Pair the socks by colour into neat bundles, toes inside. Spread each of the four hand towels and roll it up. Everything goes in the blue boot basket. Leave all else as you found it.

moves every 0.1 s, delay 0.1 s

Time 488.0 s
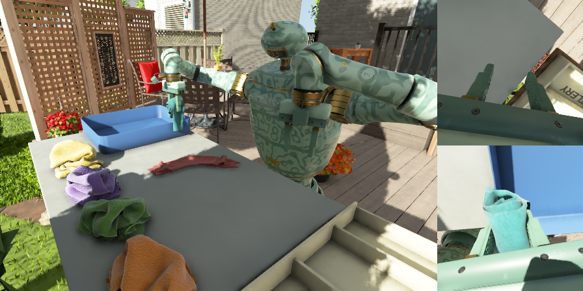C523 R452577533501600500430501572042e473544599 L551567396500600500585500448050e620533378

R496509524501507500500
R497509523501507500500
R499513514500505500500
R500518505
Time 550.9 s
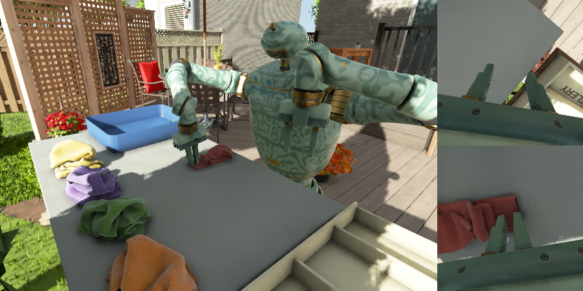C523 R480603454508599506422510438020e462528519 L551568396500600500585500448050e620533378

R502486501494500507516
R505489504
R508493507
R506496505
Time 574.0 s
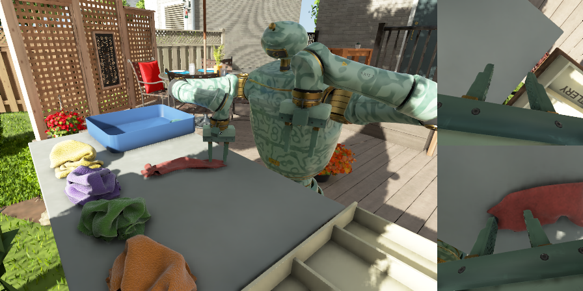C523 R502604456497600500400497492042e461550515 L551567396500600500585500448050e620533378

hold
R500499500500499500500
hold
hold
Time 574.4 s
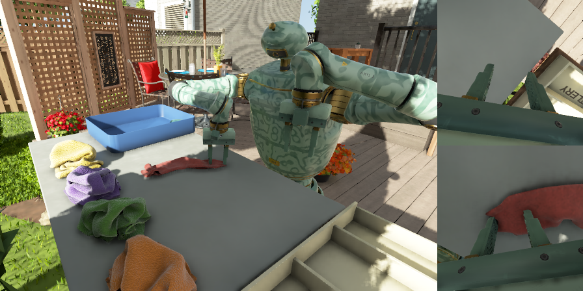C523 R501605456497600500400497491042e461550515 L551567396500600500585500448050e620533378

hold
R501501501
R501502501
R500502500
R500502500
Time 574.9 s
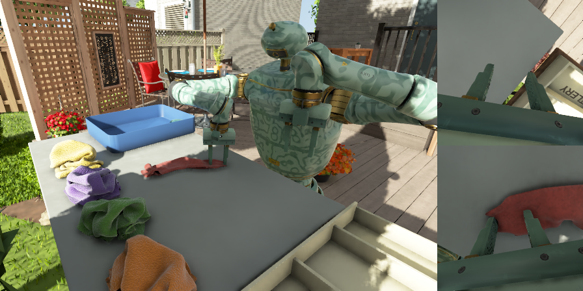C523 R502606456497600500400497491042e461550515 L551567396500600500585500448050e620533378

hold
R500502501
hold
R500502500500500500495
R499502500
R498502500500500500490
R497502500
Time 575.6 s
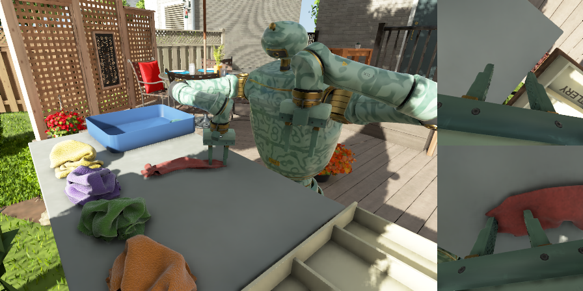C523 R501606456496600500400496491042e461550515 L551567396500600500585500448050e620533378

R497502500500501499490
R498502501500500499495
R498502501500500500490
R498502501
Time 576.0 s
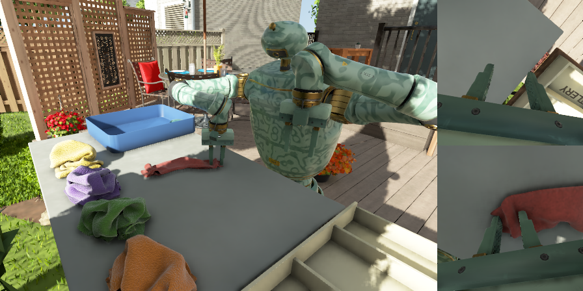C523 R500606456497600500400497492022e460550516 L551567396500600500585500448050e620533378

R498502500501500499497
R497502500
R497503500500500500494
R497502500
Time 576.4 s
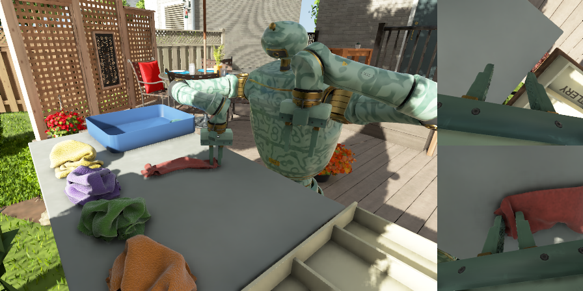C523 R499606456497600500400497492013e460550516 L551567396500600500585500448050e620533378

R498502501500500500493
R497502500500500500493
R497502500
R497502501
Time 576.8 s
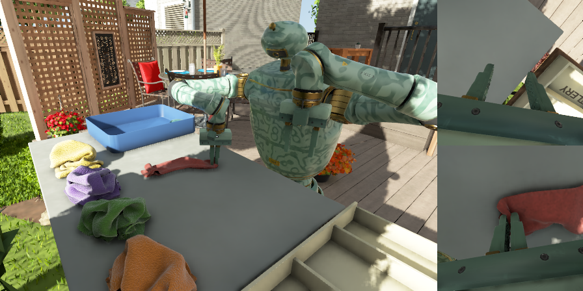C523 R498606456497600500400497491004e460550516 L551567396500600500585500448050e620533378

hold
hold
hold
R499495500500501498500
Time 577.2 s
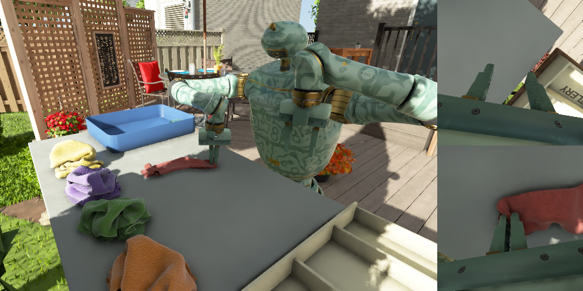C523 R498606456497600500400497491004e460550517 L551567396500600500585500448050e620533378

R498491500501503495500
R498489501501503494500
R498488501500503494500
R495487500500502493500
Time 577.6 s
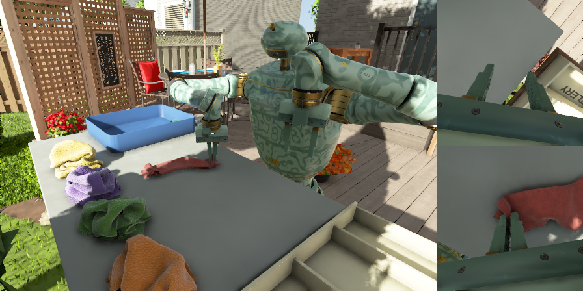C523 R497601456505600500400505495004e459549519 L551567396500600500585500448050e620533378

R492487500501501491500
R490486500501500489500
R489487500500500489500
R485489500500500489500
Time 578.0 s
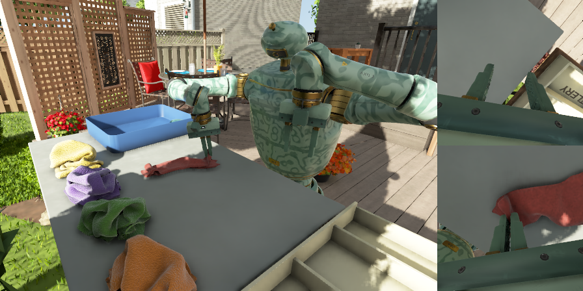C523 R492595456520598501402520496004e457549523 L551567396500600500585500448050e620533378

R482491501501500488500
R487494500500500492500
hold
hold
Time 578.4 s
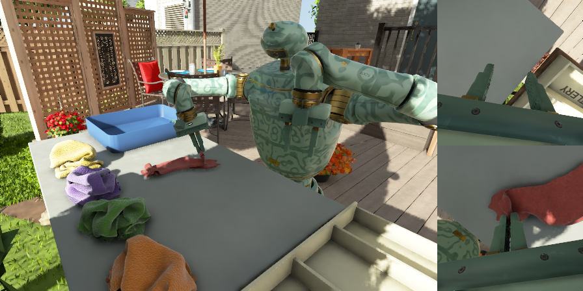C523 R487593456531595501405531496004e457550526 L551567396500600500585500448050e620533378

R501500501
R499501501
R493502501501500497500
R487504500501500494500
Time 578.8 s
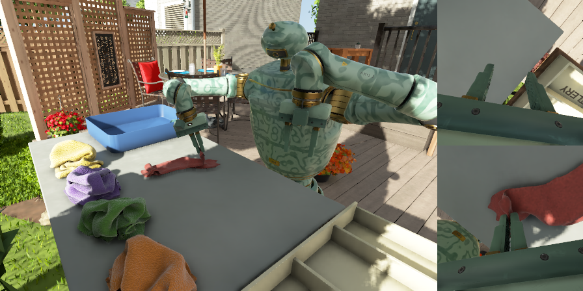C523 R486593456533594502406533496004e456550526 L551567396500600500585500448050e620533378

R485505500500500493500
R485505501500500494500
R487507501500500496500
R488509500500500497500
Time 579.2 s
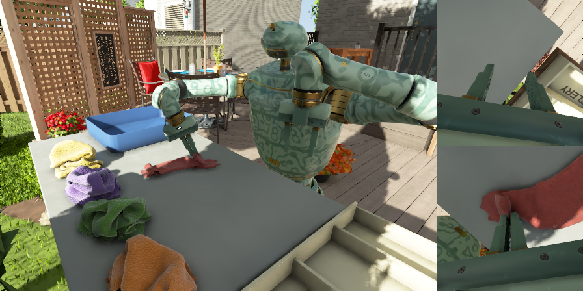C523 R479596456541591502409541496004e456552527 L551567396500600500585500448050e620533378

R489511500500500497500
R490511500500500497500
R492510500500500498500
R495508501500500500508
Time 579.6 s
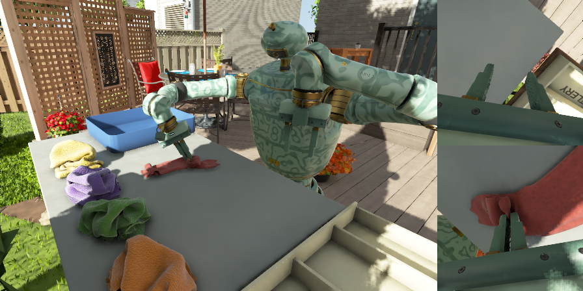C523 R475601455545589503411546496004e456554526 L551567396500600500585500448050e620533378

R495504501500500502500
R495500500500500503518
R495498500500500503500
R495497500500500504503
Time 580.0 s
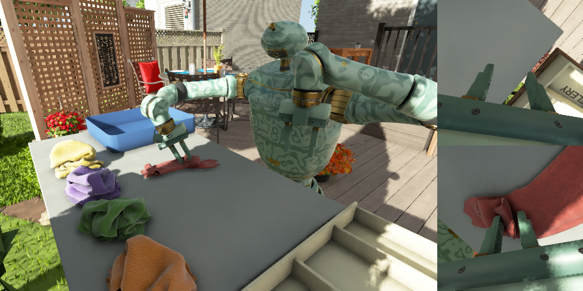C523 R472602455542590503410543496024e456554526 L551567396500600500585500448050e620533378

R496491500499500505500
R498485500499500506503
R500483501500500507500
R501483500500500507500
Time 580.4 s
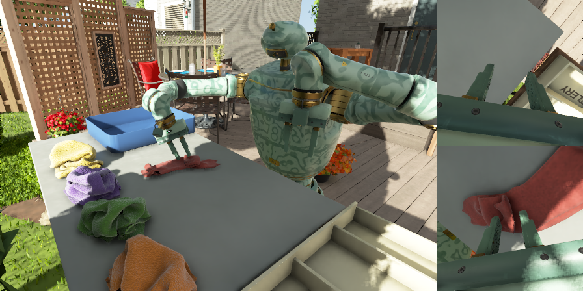C523 R471597455534594502406534496030e456549527 L551567396500600500585500448050e620533378

R509488500500500508500
R518494501499500510503
R522496501499500511500
R522496501500500510500
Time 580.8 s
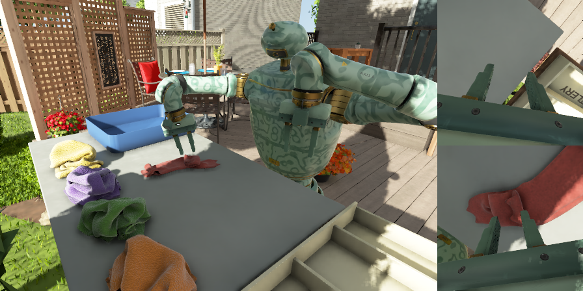C523 R477593456520598501402520496033e456546527 L551567396500600500585500448050e620533378

R523497501500500510500
R523497500500500510503
R522496500499499510500
R522497501499499509500
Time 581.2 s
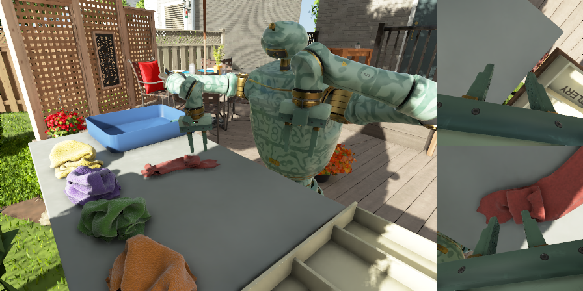C523 R487592456504600500400504496036e458542523 L551567396500600500585500448050e620533378

R520502501500500506500
R519508501500500503500
R518511501500500502500
R516510501500500502500
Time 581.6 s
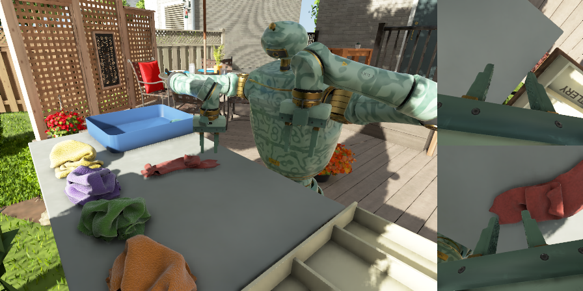C523 R495595456497600500400497496036e460543518 L551567396500600500585500448050e620533378

R510505501
hold
hold
R500506502500494500497
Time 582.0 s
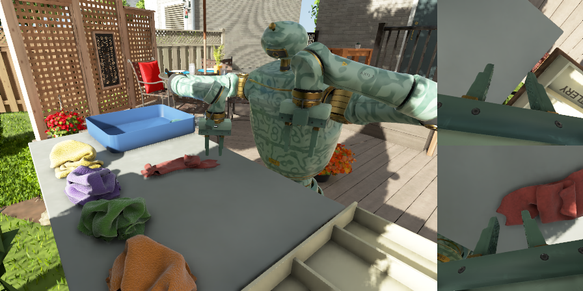C523 R498597456497600500400497496036e460544517 L551567396500600500585500448050e620533378

R500512504500488499496
R500514505500487499500
R499514504500488499500
R500513503500492499500
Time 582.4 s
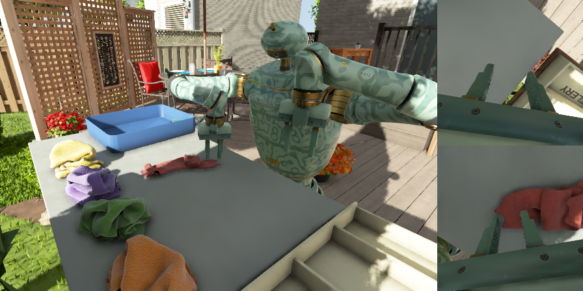C523 R498603458498600500403498477032e459546518 L551567396500600500585500448050e620533378

R501511502
hold
R500501500
Re500504500
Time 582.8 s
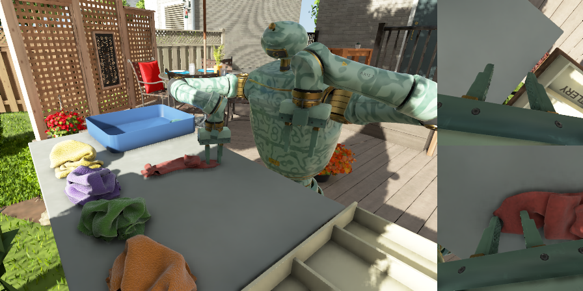C523 R498606458498600500403498475032e459548519 L551567396500600500585500448050e620533378

hold
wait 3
R501500500
R501501500
R500502501
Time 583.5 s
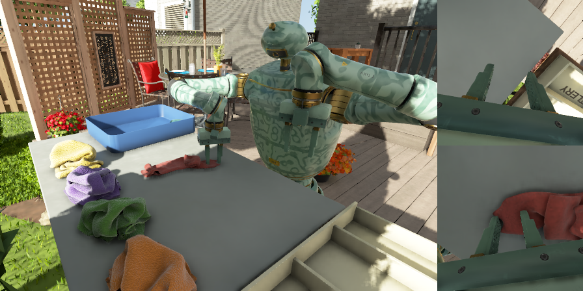C523 R498606458498600500403498475032e459549519 L551567396500600500585500448050e620533378

R500502501
R500502501
hold
hold
R500502500500500500495
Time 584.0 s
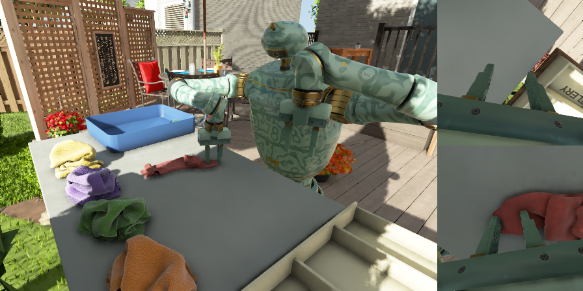C523 R498606458498600499403498475032e459550519 L551567396500600500585500448050e620533378

R499502500
R498502500500500500496
hold
R498502501501500500496
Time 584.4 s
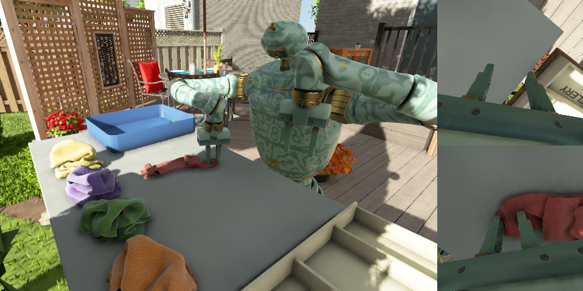C523 R497606458498600499403498475023e459550519 L551567396500600500585500448050e620533378

R497502500
R498502500500500500496
R498502500
R498502501500500500496
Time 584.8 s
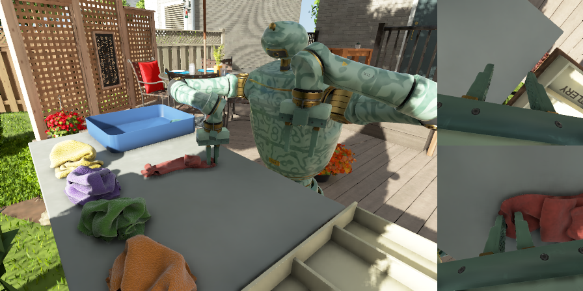C523 R496606458498600499403498475015e459549519 L551567396500600500585500448050e620533378

R497502501
R497502500501500500494
R496502500501501500494
R496502500
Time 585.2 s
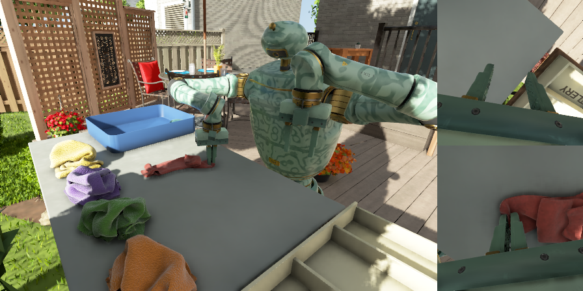C523 R495606457498600500403498475004e459549519 L551567396500600500585500448050e620533378

R497502500500500500500
hold
hold
R499495501500501498500
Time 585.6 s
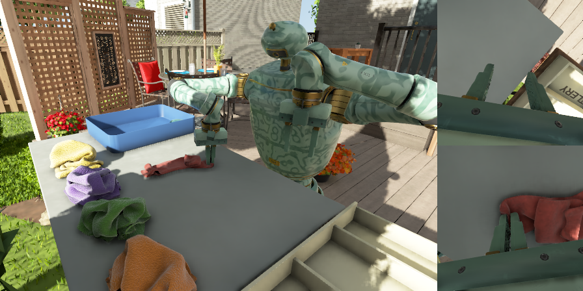C523 R495606457498600500403498475004e459549520 L551567396500600500585500448050e620533378

R498490501501502495500
R498487502502503494500
R498486501501503494500
R494487500501503492500
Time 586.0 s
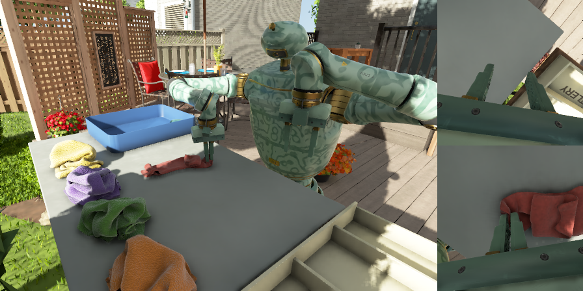C523 R494601458506600501403506478004e458548522 L551567396500600500585500448050e620533378

R489489500502504490500
R487490499502505489500
R487490499502504489500
R486494500502504489500
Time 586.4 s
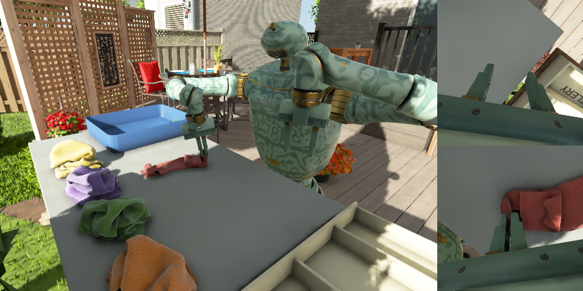C523 R488596457522597503404523485004e457548525 L551567396500600500585500448050e620533378

R484498500502504489500
R483500500501504488500
R484500499501503489500
R485504500501502492500
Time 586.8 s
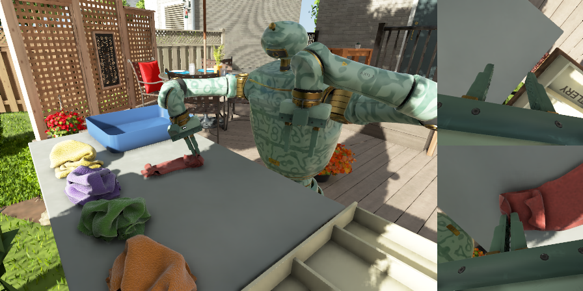C523 R481596457539592504409540491004e456551527 L551567396500600500585500448050e620533378

R487507500501502495500
R487509501500502496500
R488508501500501497508
R490505500
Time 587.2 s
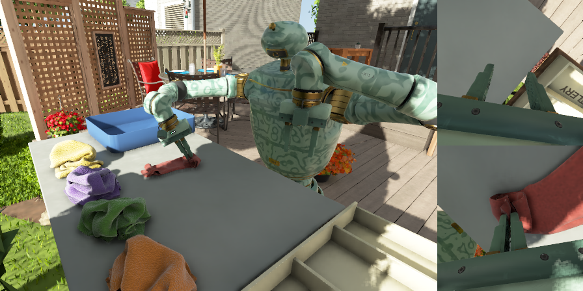C523 R475600457546589504412546493012e456553527 L551567396500600500585500448050e620533378

R493501499500500502512
R495499500500500504500
R495498500500500504500
R496493500499500506500
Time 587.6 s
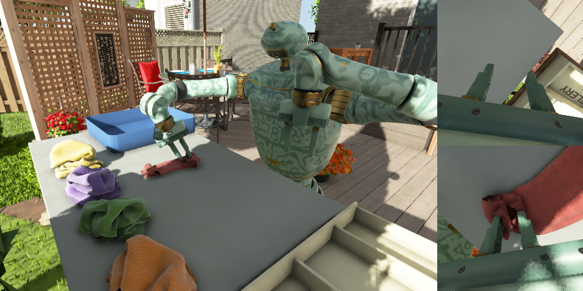C523 R472600456543590504410543493024e456552526 L551567396500600500585500448050e620533378

R498487500499499507506
R500483501499498508500
R501484501499499509500
R505489500499499510500
